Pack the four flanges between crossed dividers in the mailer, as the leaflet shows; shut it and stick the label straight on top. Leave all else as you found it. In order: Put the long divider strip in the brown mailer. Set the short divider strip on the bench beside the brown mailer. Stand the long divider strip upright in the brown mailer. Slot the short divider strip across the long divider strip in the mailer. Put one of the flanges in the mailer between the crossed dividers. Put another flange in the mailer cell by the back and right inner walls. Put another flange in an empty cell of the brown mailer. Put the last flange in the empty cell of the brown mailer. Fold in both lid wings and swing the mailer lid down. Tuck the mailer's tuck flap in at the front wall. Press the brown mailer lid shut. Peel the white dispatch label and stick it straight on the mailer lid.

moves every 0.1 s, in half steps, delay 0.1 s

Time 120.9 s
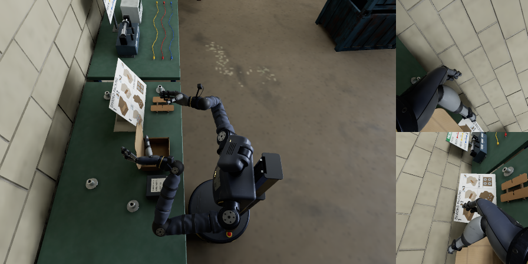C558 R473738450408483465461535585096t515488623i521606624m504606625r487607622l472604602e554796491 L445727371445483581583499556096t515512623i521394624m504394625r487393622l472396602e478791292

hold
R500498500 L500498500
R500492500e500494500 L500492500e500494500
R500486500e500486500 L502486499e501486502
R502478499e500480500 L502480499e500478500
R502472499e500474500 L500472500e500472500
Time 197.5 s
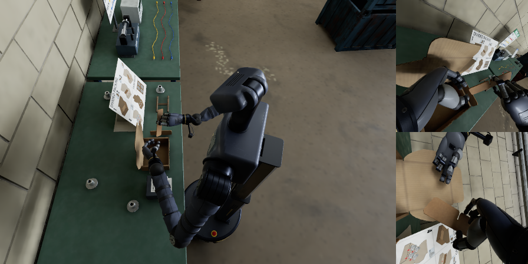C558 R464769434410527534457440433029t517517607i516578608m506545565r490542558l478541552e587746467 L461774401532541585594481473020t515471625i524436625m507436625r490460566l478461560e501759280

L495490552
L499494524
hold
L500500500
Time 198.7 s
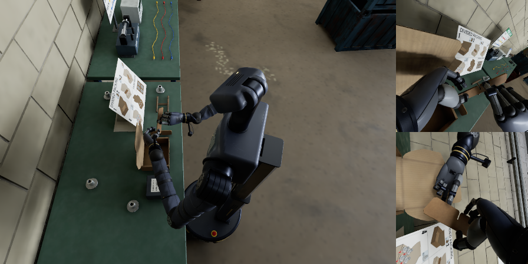C558 R464768435408522532461440430029t517517607i516578608m506545565r490542558l478541552e586744471 L461775421535538585594485468013t515467624i523439625m506438625r490460566l479461560e497762298

L507504512t500501500i501500500m500501500r500499500l501500500
L504502505r500500501
Lt499504501i500498501l500500501
hold
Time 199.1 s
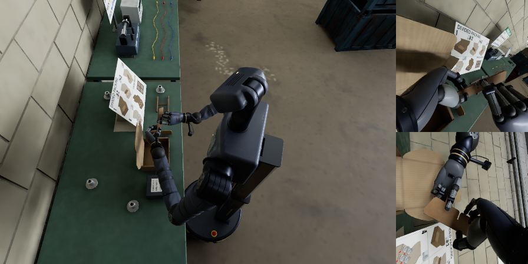C558 R464768435408522532461440430029t517517607i516578608m506545565r490542558l478541552e586744471 L462776423535538586594485468012t515466624i524439625m506439625r490460566l479461559e498763300

Lt500498500i500502500m500502500
Lt500495500i500505500m500504500
Li500505500m500504500
Lt500495500i500505500m500504500
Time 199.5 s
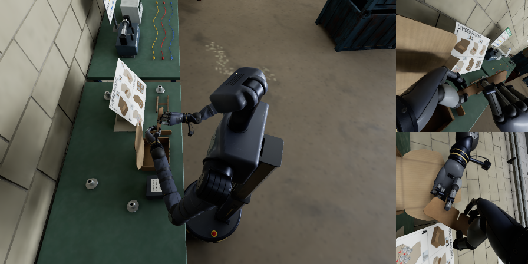C558 R464768435408522532461440430029t517517607i516578608m506545565r490542558l478541552e586744471 L462776423535538586594485469008t515464624i524442625m506442625r490460566l479461560e498763300

Lt500496500i500505500m500504500
Lt500496500i500505500m500504500
Lt500501500i500505500m500505500
Lt500497499i499502499m500501499
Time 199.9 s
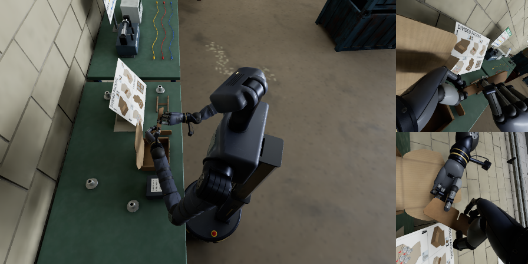C558 R464768435408522532461440430029t517517607i516578608m506545565r490542558l478541552e586744471 L462776423535538586594485469001t515462625i524446626m506445625r490460566l479461560e498763300

Lt501491497i499503498m500502498r500500498l500500498
Lt501485495i498504498m500502498r500500497
Lt502486495i498506498m500504498l501500497
Li498507497m499506497r500500497
